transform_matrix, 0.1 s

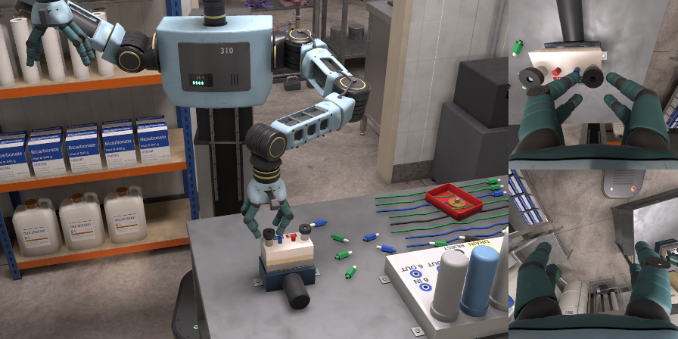R 363 -331 490, 0 0 -100, 0 100 0, 112, tips 19 -66 131, 19 66 131, -19 66 131, -19 -66 131. L 551 149 147, 0 0 -100, 22 -98 0, 34, tips 19 25 131, 19 -25 131, -19 -25 131, -19 25 131. Base. Camera 1599 171 908, -86 -4 -50, -3 100 -2
right matrix: -1.000 0.000 -0.002 0.363 0.000 1.000 0.000 -0.331 0.002 0.000 -1.000 0.490; gripper: 0.112; thumb: 0.019 -0.066 0.131; index: 0.019 0.066 0.131; middle: -0.019 0.066 0.131; ring: -0.019 -0.066 0.131
left matrix: 0.976 0.219 -0.002 0.551 0.219 -0.976 0.000 0.149 -0.002 -0.001 -1.000 0.147; gripper: 0.034; thumb: 0.019 0.025 0.131; index: 0.019 -0.025 0.131; middle: -0.019 -0.025 0.131; ring: -0.019 0.025 0.131
base: 0.000 0.000 0.000

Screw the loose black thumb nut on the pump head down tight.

right matrix: -1.000 0.000 -0.001 0.363 0.000 1.000 0.000 -0.331 0.001 0.000 -1.000 0.490
left matrix: 0.641 0.768 0.001 0.558 0.768 -0.641 0.001 0.138 0.002 0.000 -1.000 0.148; thumb: 0.019 0.025 0.130; ring: -0.019 0.024 0.131
